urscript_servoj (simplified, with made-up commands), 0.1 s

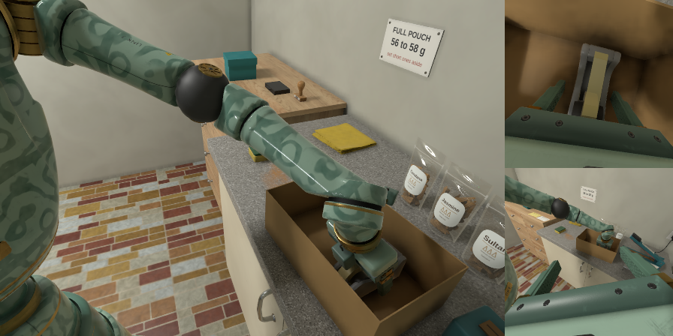R joints 31 29 -10 135 -123 90 -61, 379 -76 1239, 26 91 -32, 93 -15 34, 110. L joints 72 18 -86 34 -143 78 56, 640 318 907, 21 30 -93, 80 -60 -1, 85. Torso joints 426. Camera 600 -74 1375, -35 74 -58, 90 43 -1
right: servoj([0.5453, 0.5089, -0.1747, 2.3608, -2.1552, 1.5759, -1.0570])
right: rq_move(0)
left: servoj([1.2586, 0.3109, -1.5075, 0.5956, -2.5040, 1.3632, 0.9756])
left: rq_move(58)
set_torso([0.426])

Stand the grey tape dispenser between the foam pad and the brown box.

left: servoj([1.2456, 0.2903, -1.5011, 0.5528, -2.4990, 1.3340, 0.9700])
